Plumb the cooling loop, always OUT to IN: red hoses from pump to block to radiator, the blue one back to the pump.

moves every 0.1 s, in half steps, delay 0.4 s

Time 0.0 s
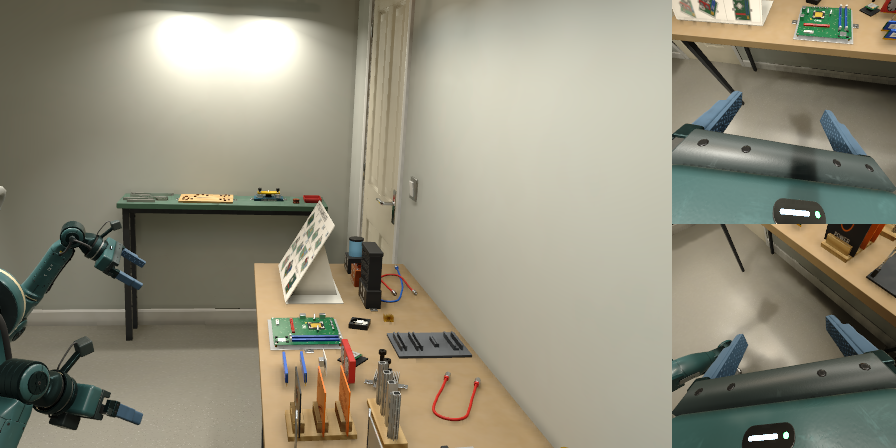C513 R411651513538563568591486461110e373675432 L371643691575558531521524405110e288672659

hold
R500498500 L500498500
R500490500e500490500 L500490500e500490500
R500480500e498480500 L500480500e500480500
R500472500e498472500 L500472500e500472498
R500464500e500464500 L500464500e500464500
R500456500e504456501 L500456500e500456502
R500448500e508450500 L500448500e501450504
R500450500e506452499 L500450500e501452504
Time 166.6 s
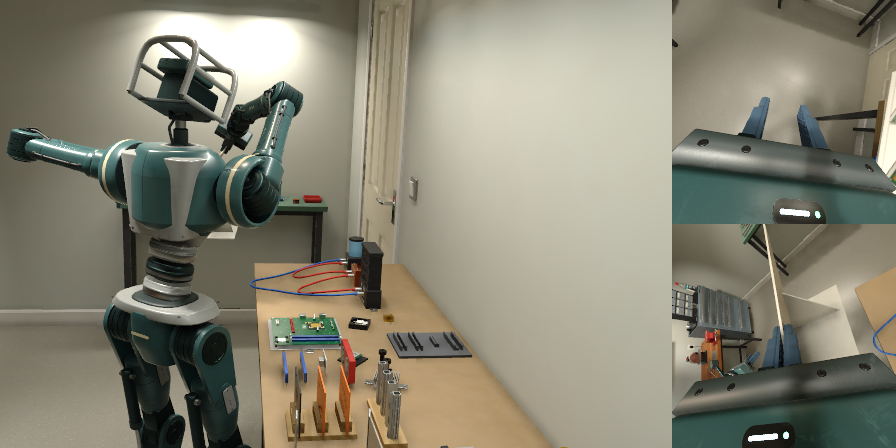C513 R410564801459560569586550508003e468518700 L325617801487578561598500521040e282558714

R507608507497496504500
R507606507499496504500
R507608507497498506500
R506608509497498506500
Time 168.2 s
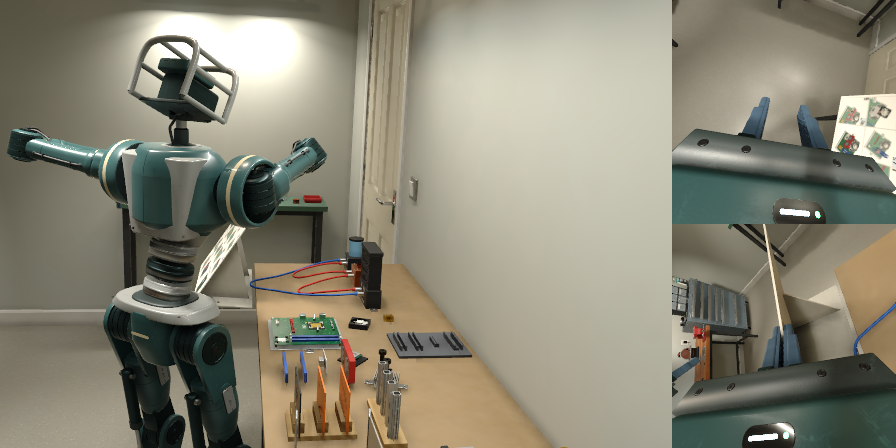C513 R426622809452558566582556511003e485556715 L325617801486578561598500521040e282558714

R557504519500514502500
R560506528500524502500
R559504532500528500500
R561504532498530498500
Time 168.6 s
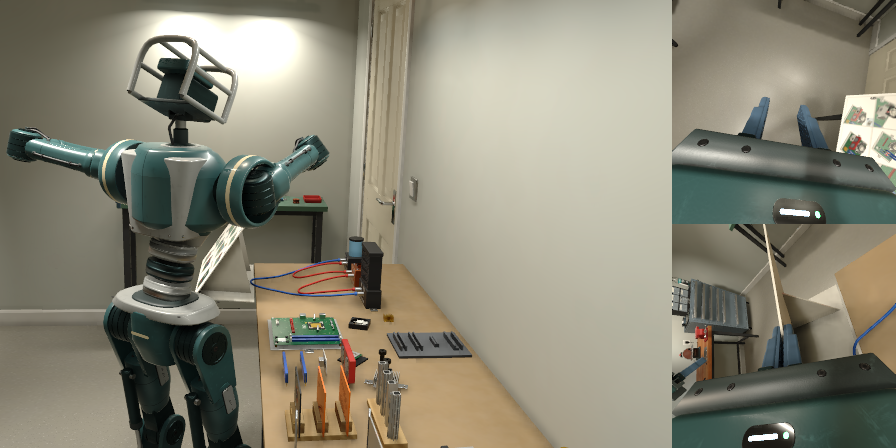C513 R429618810452558566582556511003e487554714 L325617801487578561598500521040e282558714

R565506535498532498500
R559506532498530500500
R539506520498520500500
R515506507
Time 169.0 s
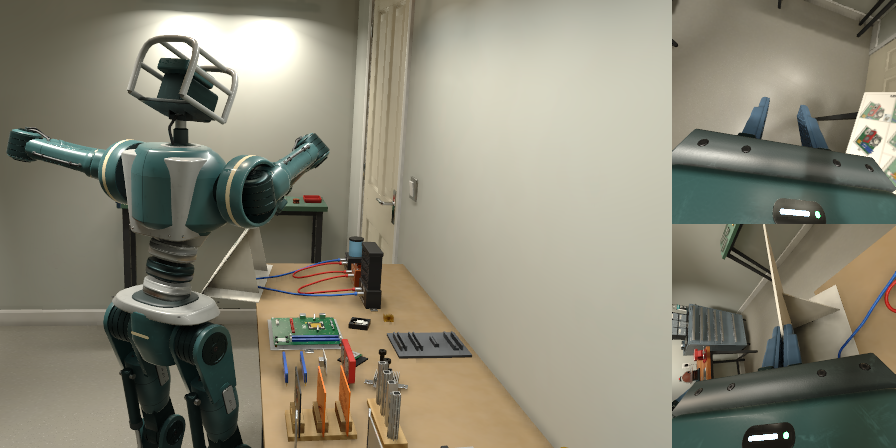C513 R442619816464557574582557496003e487553714 L325617801486578561598500521040e282558714

hold
hold
R524504513500506500500
R550502526500512500500
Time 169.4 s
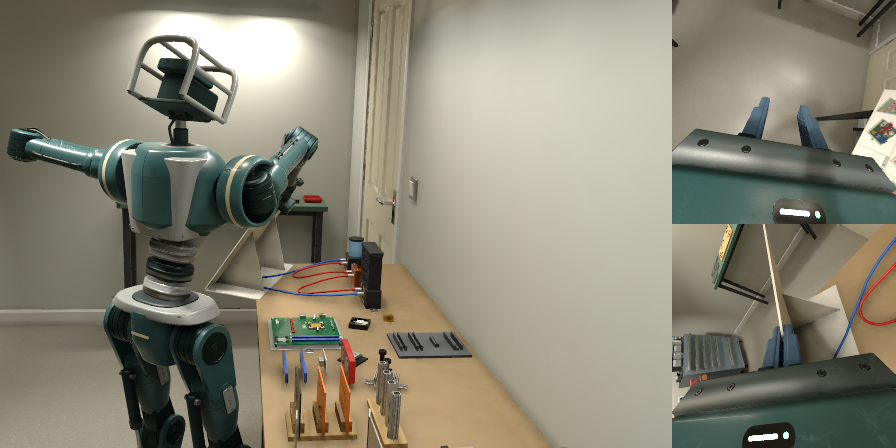C513 R451619821477557579581556483003e479549716 L325617801486578561598500521040e282558714

R562500528498512500500
R561500524500510500500
R562498516
R558498507
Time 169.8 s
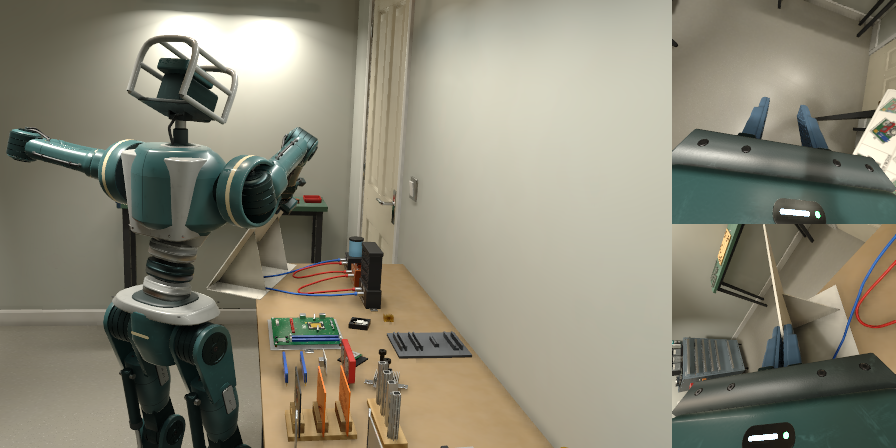C513 R455619823480557579580556480003e479549716 L325617801487578561598500521040e282558714

R551498491
R537498474500498502500
R524500462498496500500
R518500457498496500500
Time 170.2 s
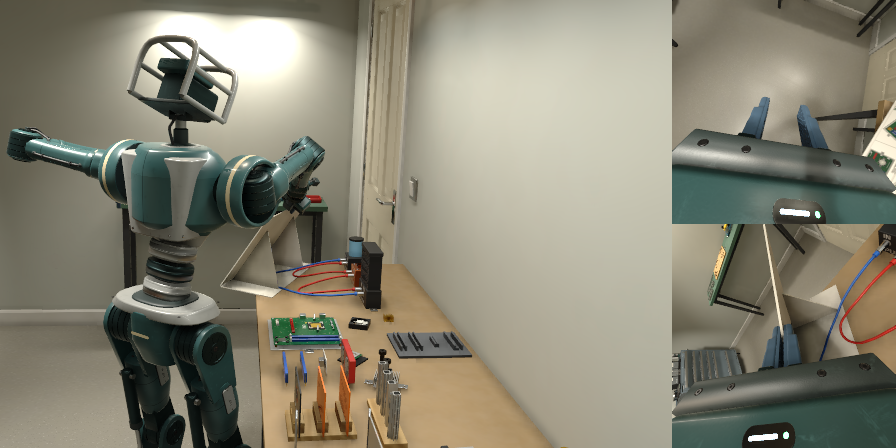C513 R468619827484558580579556475003e484556716 L325617801487578561598500521040e282558714

R513500454498496500500
R512500456498494500500
R511500465498490500500
R513500476498484500500
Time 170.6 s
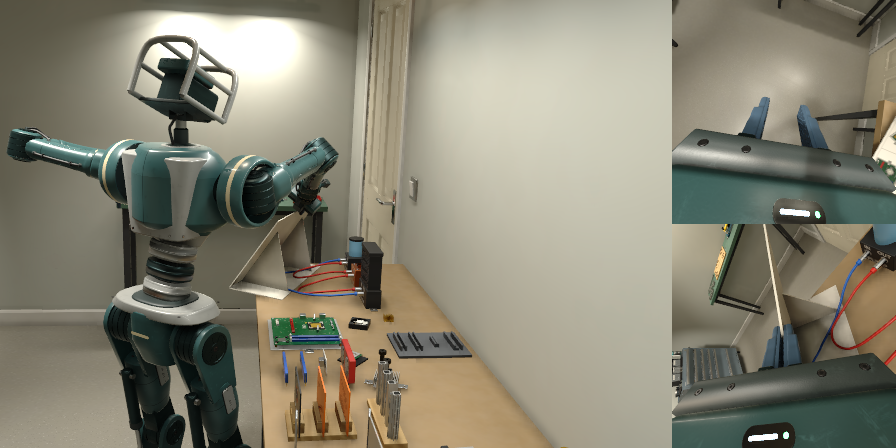C513 R476619822483557580579556477003e493556711 L325617801487578561598500521040e282558714

R517500483498480500500
R521500486498480500500
R520500490498478498500
R520500492499476496500
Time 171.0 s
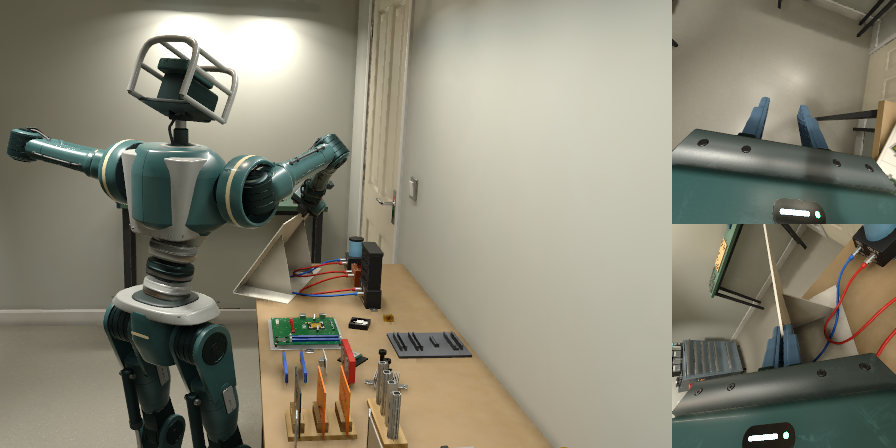C513 R478619813478557579581556482003e501552706 L325617801487578561598500521040e282558714

R521500496499476494500
R520500500500476490500
R515502505498476487500
R514502511499478486500
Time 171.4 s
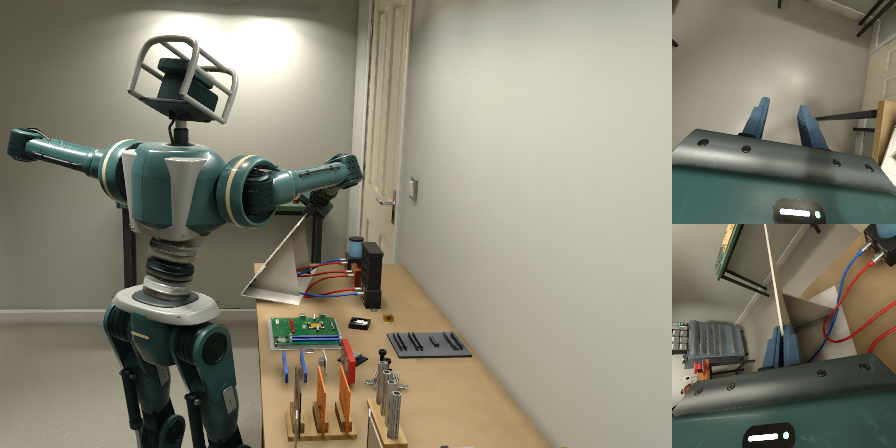C513 R482619811466556575581558494003e511564699 L325617801487578561598500521040e282558714

R515504517501484486500
R516504521503490484500
R513504515
hold
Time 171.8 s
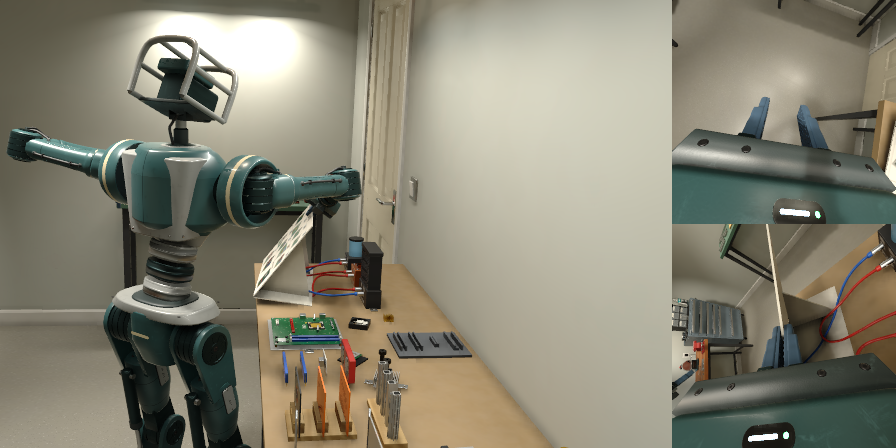C513 R485619811456557569582556506003e512573699 L325617801486578561598500521040e282558714

hold
R501502496501508494500
R492502490500514498500
R485498485500516500500
